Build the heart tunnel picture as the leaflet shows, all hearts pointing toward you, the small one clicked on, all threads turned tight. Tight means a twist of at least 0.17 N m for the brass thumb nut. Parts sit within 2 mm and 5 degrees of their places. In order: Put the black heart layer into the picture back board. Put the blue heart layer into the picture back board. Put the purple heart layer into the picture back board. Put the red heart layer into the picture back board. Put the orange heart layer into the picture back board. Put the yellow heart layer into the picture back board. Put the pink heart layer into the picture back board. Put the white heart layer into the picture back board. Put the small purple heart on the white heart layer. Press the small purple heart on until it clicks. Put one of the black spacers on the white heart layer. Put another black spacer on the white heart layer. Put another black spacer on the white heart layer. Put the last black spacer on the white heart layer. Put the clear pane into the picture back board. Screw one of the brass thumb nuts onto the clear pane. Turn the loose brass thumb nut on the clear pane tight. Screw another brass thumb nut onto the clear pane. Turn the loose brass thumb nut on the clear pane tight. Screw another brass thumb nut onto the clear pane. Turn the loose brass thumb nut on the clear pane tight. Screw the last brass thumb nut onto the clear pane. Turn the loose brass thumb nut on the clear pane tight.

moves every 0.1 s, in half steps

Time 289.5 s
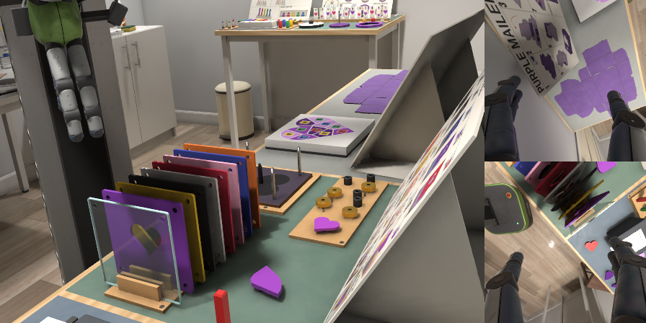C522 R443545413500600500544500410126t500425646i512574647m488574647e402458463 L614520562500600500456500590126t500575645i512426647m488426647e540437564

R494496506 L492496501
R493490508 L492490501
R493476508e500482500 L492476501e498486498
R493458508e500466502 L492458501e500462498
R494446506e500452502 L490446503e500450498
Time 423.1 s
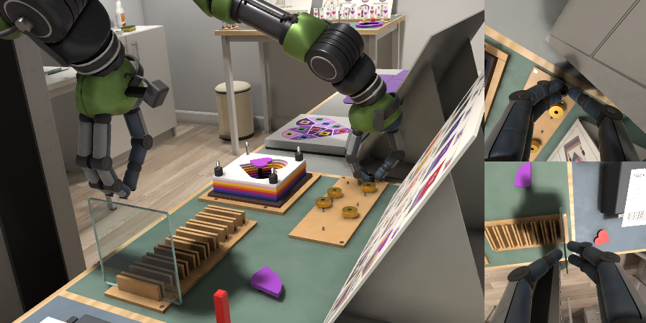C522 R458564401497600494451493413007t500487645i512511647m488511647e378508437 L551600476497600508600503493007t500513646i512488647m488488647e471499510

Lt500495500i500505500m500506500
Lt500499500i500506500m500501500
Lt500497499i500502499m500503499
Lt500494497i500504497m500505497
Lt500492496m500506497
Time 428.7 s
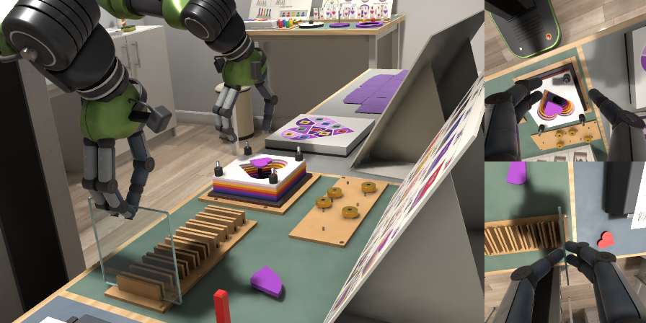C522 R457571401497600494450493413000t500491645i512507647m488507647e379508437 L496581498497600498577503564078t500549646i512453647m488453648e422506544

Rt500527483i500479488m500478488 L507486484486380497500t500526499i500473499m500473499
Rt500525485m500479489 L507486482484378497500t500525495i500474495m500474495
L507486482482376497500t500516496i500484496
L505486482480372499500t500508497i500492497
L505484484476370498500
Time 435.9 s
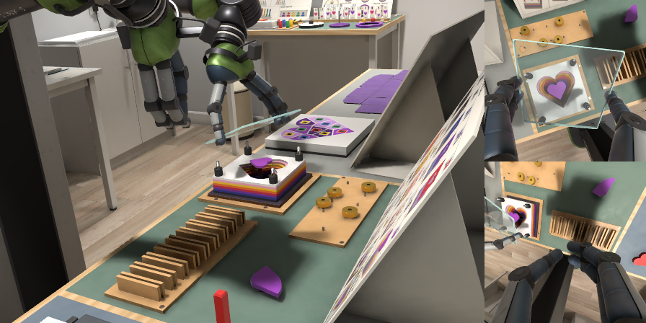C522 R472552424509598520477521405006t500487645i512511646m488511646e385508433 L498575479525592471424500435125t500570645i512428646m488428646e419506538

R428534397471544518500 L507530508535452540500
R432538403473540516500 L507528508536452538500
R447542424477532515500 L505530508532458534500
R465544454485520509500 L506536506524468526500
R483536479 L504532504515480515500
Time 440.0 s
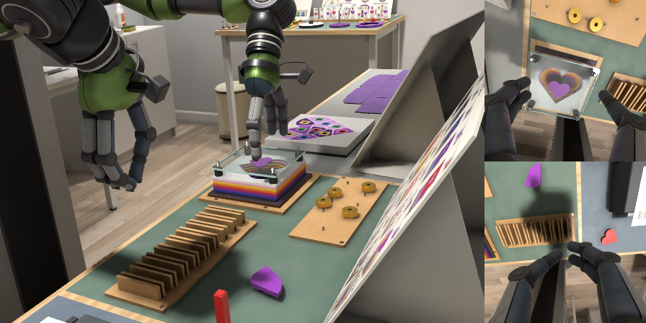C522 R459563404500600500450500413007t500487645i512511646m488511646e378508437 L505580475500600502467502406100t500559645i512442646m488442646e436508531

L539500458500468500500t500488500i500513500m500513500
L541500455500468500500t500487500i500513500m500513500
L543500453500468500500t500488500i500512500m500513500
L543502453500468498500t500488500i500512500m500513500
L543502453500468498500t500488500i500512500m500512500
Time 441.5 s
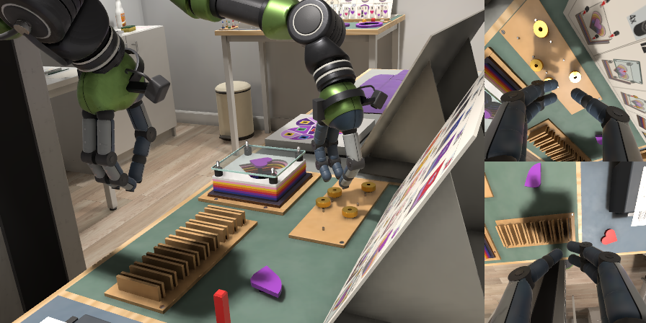C522 R459563404500600500450500413007t500487645i512511646m488511646e378508437 L532589447498600503536504407017t500516643i512482645m488482645e461503512

L522522475500474498500
L513520485500480498500
L507520492500482500500t500503501
L504518496500484500500
L502512498
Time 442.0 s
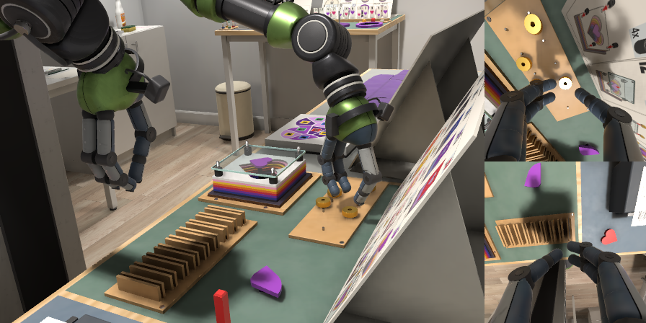C522 R459563404500600500450500413007t500487645i512511646m488511646e378508437 L535593444498600503549504413028t500523645i512478647m488478646e466500507

hold
hold
hold
L500504502
L500510504
L500518502
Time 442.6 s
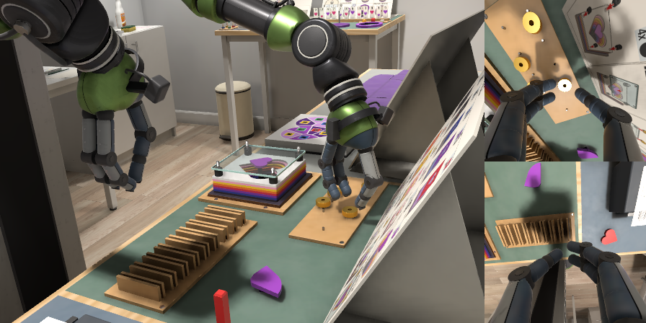C522 R459563404500600500450500413007t500487645i512511646m488511646e378508437 L535595444498600503550504414028t500523645i512478647m488478646e467499506

L500522502
L500526500
L498526502
L498520502500498500500
hold
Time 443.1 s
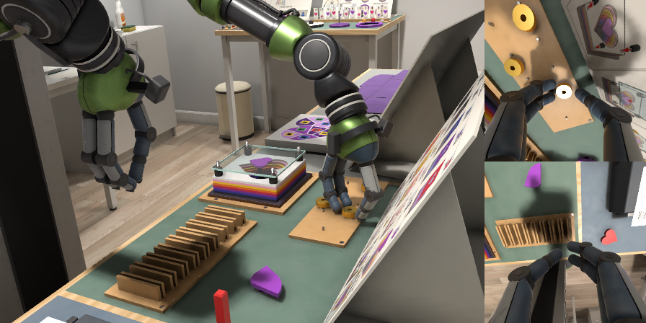C522 R459563404500600500450500413007t500487645i512511646m488511646e378508437 L535600444498600503551504414028t500523645i512478647m488478646e470497503

hold
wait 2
Lt500492500i500508500m500508500
Lt500499500i500501500m500501500
Lt500495499i500504499m500504499
Lt500491497i500507498m500507498
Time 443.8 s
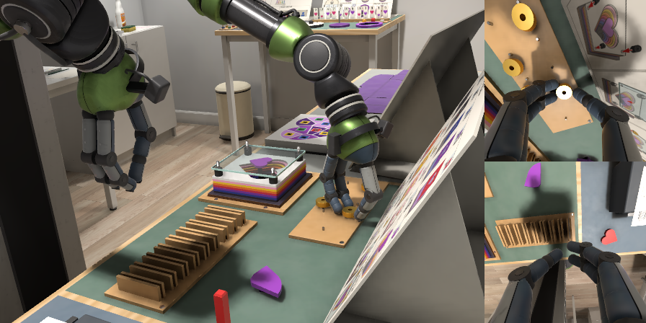C522 R459563404500600500450500413007t500487645i512511646m488511646e378508437 L535600444498600503551504414021t500520645i512481646m488481646e470497503

Lt500489496i500509497m500509497
Lt500491497
L498486502i500507498m500507498
L498468502
L485444509
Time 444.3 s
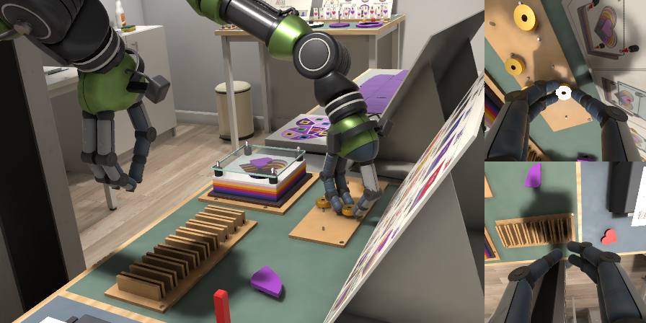C522 R459563404500600500450500413007t500487645i512511646m488511646e378508437 L535599444498600503551504414016t500517644i512484646m488483646e469498504

L465422522
L431414542
L402418558
L379436572500498500500
L367456578500496500500
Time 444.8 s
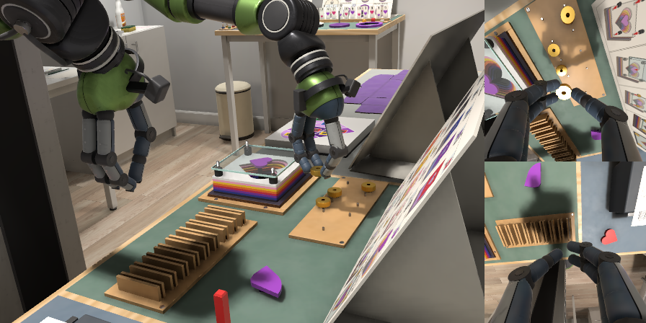C522 R459563404500600500450500413007t500487645i512511646m488511646e378508437 L521583452498600503551503414016t500517644i512484646m488483646e449507520

L362474581500494500500
L360488583500494502500
L362496583500494502500
L364500581
L385506567500496502500
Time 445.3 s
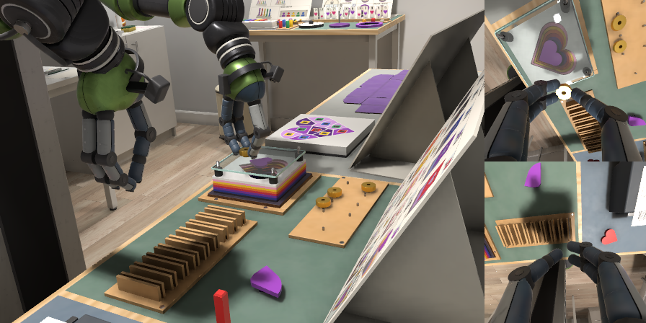C522 R459563404500600500450500413007t500487645i512511646m488511646e378508437 L493580469498600502555503416016t500517644i512484646m488483646e424506543

L419520549
L456524527
L479518513502500500500t500496499i500504499m500505499
hold
hold
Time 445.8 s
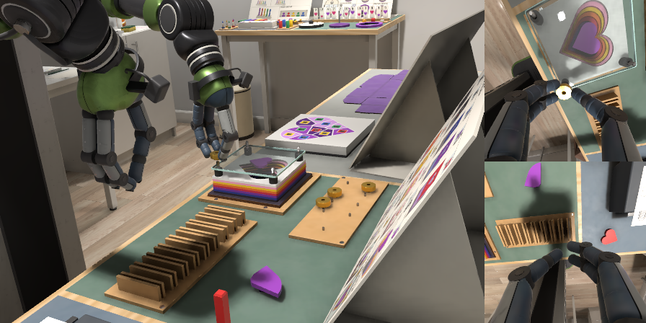C522 R459563404500600500450500413007t500487645i512511646m488511646e379508437 L482583476498600503555504417017t500517645i512484646m488483646e419504551

hold
hold
Lt500493498i500506498m500506498
Lt500491497i500508497m500508497
L500500500t500490496
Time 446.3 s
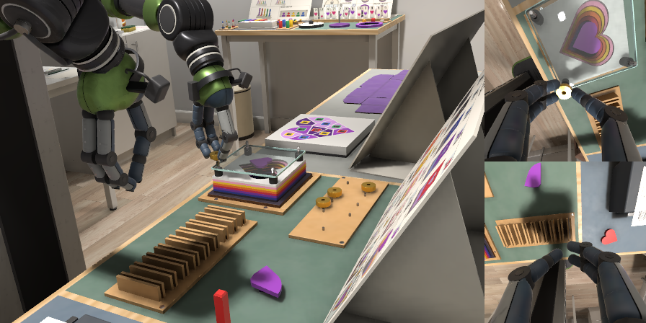C522 R459563404500600500450500413007t500487645i512511646m488511646e379508437 L482583476498600503555504417016t500517645i512484646m488483646e419504551

L500504500t500490496i500508497m500509497
L500510500
L498514502
L498514502500504500500
L498510502500522500500
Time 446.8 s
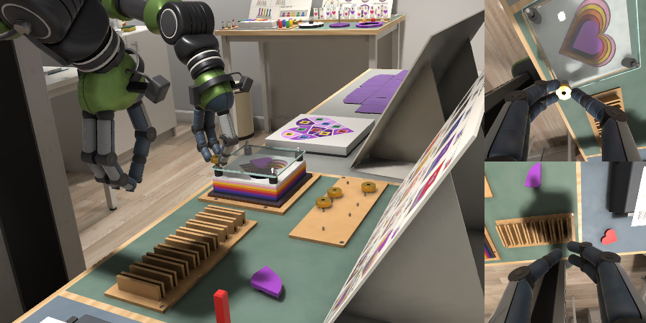C522 R459563404500600500450500413007t500487645i512511646m488511646e378508437 L482585476498600503555504417016t500517644i512484646m488483646e419504551

L498504500498546500500
L496500500498576500500
L496498498498598500500t500489496i500509497m500510496
L496498498498616500500t500487495i500510497m500511496
L496498498496628500500t500486495i500511496m500511496
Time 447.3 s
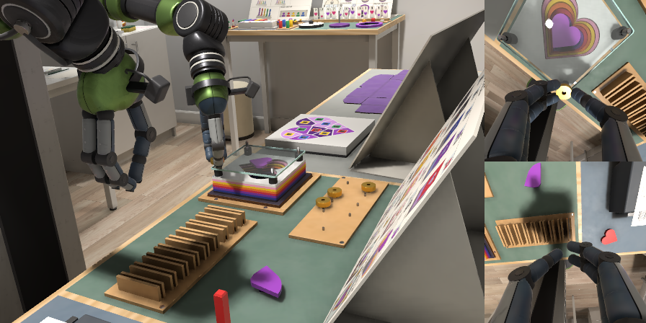C522 R459563404500600500450500413007t500487645i512511646m488511646e378508437 L481586476499600504505504400015t500517644i512484646m488484646e419505546

L496498500496636500500
L496498500496640500500
L494498502498640502500
L496498502498640502500
L496498504500640502500
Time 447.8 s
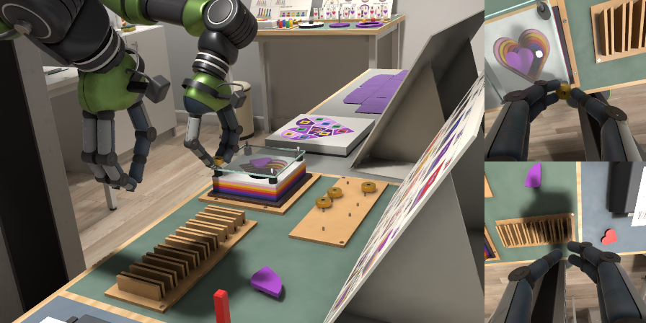C522 R459563404500600500450500413007t500487645i512511646m488511646e378508437 L481586476503600501419503442015t500516644i512484646m488484646e428507537

L496498504500640502500
L496498506500640494500
L495498508495640484500
L495498508491640477500
L497498508493640478500
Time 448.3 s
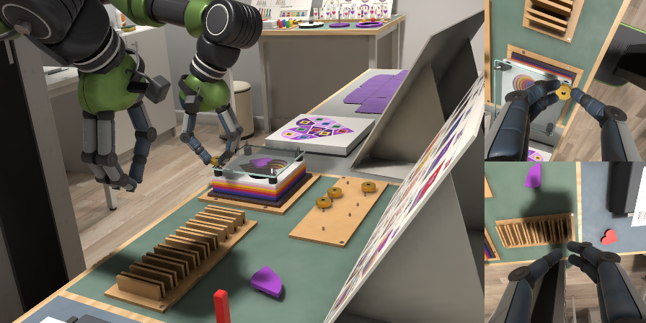C522 R459563404500600500450500413007t500487645i512511646m488511646e378508437 L481586476508599493408510538015t500516644i512484646m488484646e434508534

L500498506499640484500
L502498504508640493500
L504498502518640499500t500488496m500513495
L506498498524640506500
L506496498522640505500
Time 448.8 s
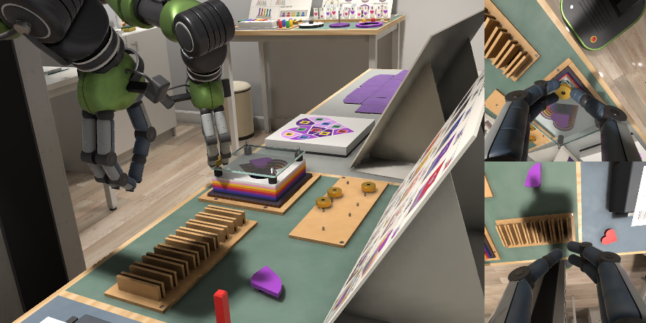C522 R459563404500600500450500413007t500487645i512511646m488511646e378508437 L481586477503600492485509598015t500516644i512484646m488484646e435508533

L506498498516640501500
L502498502508640499500
L502498502502640498500
L502498500500640498500
L502498500500638498500
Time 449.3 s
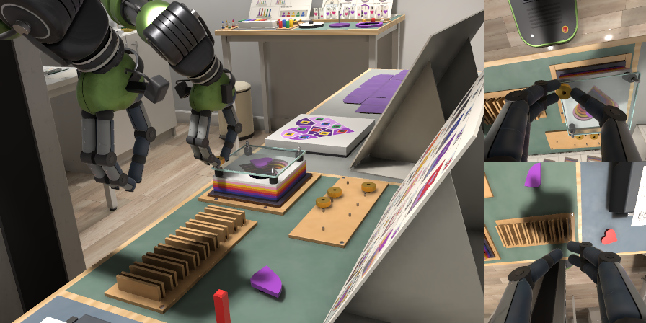C522 R459563404500600500450500413007t500487645i512511646m488511646e378508437 L482586476498600498576503565015t500516645i512485646m488484646e432507540

L500498498500640498500
L500498498500640498500
L498500498498626498500
L498500500496602496500
L498498500496568496500
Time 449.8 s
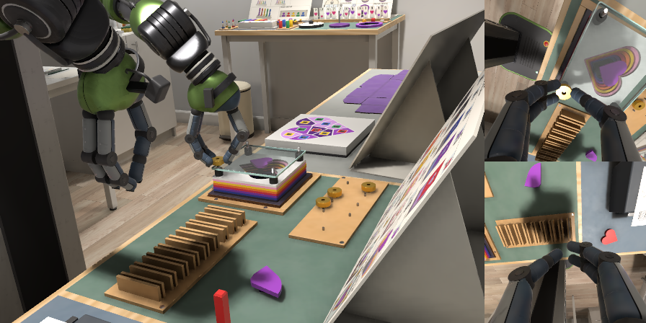C522 R459563404500600500450500413007t500487645i512511646m488511646e379508437 L482586476498600501597502476015t500517645i512485646m488484646e425505551

L498498500498536498500
hold
hold
hold
Lt500487495i500510497m500511496
L498500500500498500500t500494498i500505499m500505499
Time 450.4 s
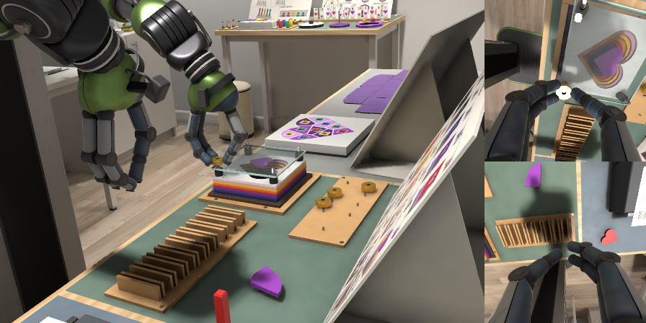C522 R459563404500600500450500413007t500487645i512511646m488511646e379508437 L482586476499600501592501461015t500517645i512485646m488484646e423504552

L498500500500492500500t500501500i500499500m500499500
L498498500500476500500t500502500i500499500m500499500
L498498502500454502500t500503500i500498500m500498500
L500498502500420502500t500503500i500497500m500497500
L500496504500388500500t500503500i500496500m500496500
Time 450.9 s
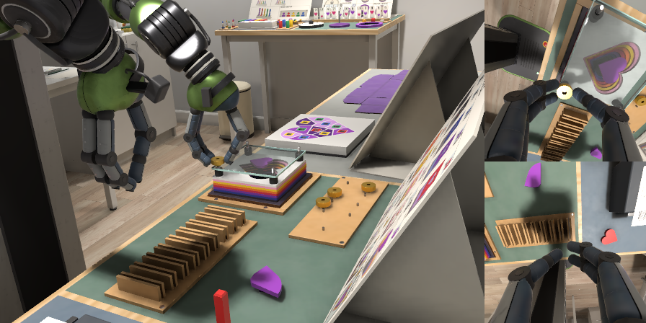C522 R459563404500600500450500413007t500487645i512511646m488511646e378508437 L482586476497600500599503483021t500520645i512482646m488481646e425505551

L500496502500368500500
L500496504502360498500t500502500i500497500
L498496504502358500500t500502500m500498500
L498496504502358500500
L496496504502358502500i500499500
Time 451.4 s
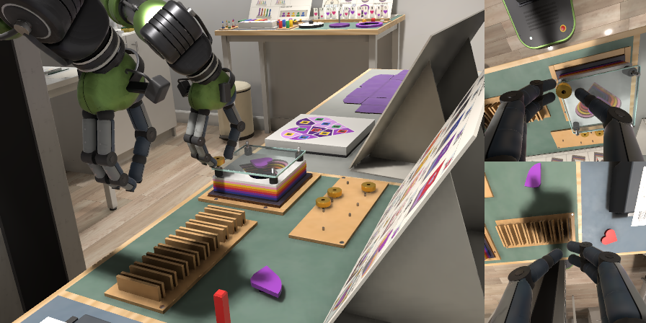C522 R459563404500600500450500413007t500487645i512511646m488511646e378508437 L482585476499600497568503573029t500524645i512478646m488478646e432507539

L496498504500358502500
L494498506490358501500
L492500505482358497500
R498498502 L492498505478358497500
L492498503480358499500
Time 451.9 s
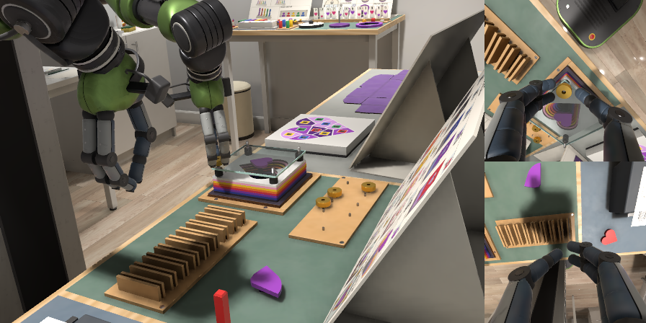C522 R459563404500600500450500413007t500487645i512511646m488511646e378508437 L481585477506599490472512595029t500524645i512477646m488477646e434508534

L496498502488358505500
L496500498497358514500
L500498496507358520500
L500498494510358525500
L500498496509358521500
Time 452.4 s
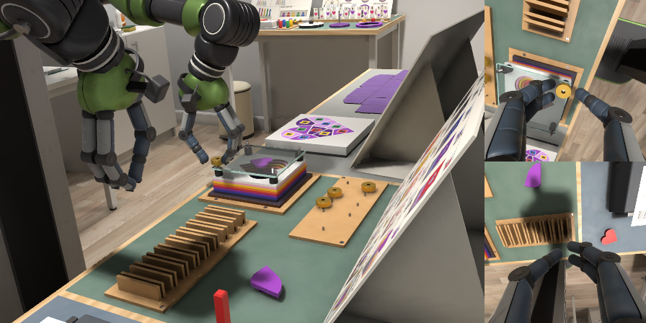C522 R459563404500600500450500413007t500487645i512511646m488511646e378508437 L481585476507600496403507524029t500524645i512477646m488477646e434508533

L500498498503358512500
L498500500500358506500
L498500500498358502500
L498500500498358500500
L500500500498358500500
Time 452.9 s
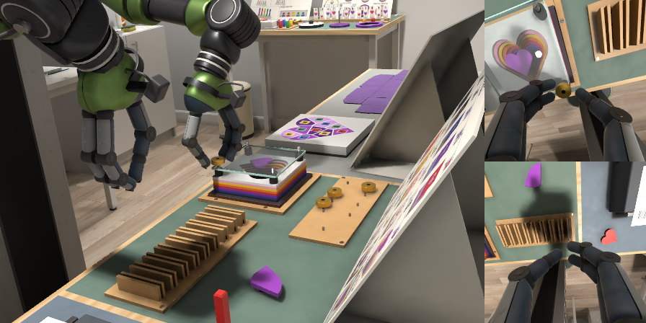C522 R459563404500600500450500413007t500487645i512511646m488511646e378508437 L481585476501600502430502429029t500524645i512477646m488477646e427507538

L500500500498358500500
L502502502498362498500
L502502502498382498500
L500502502498408498500
L500500502498444496500
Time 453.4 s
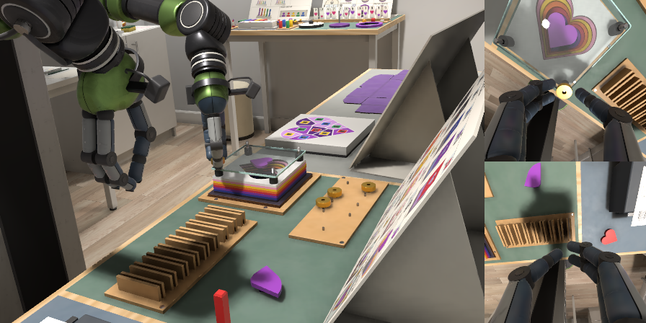C522 R459563404500600500450500413007t500487645i512511646m488511646e378508437 L482586476498600502514502401029t500524645i512477646m488477646e418505547

hold
hold
L498500502500498500500
hold
hold
L498498500t500492500i500508500m500508500
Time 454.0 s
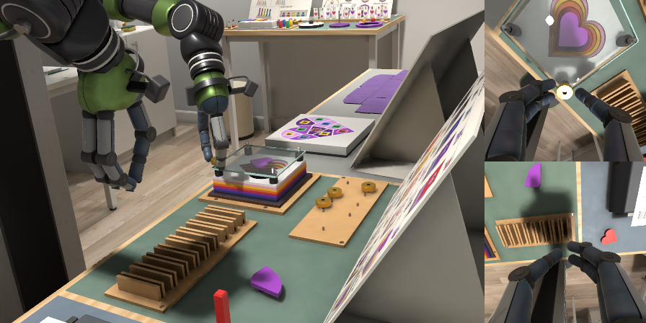C522 R459563404500600500450500413007t500487645i512511646m488511646e378508437 L482586476499600501526502404029t500524645i512477646m488477646e418504549

L500498500502504498500t500489500i500511500m500511500
L498498500502524498500t500497500i500502500m500502500
L498498500500550500500t500497498i500502499m500502499
L498498500500584500500t500491496i500506497m500505497
L496498500500614500500t500485494i500511496m500510496
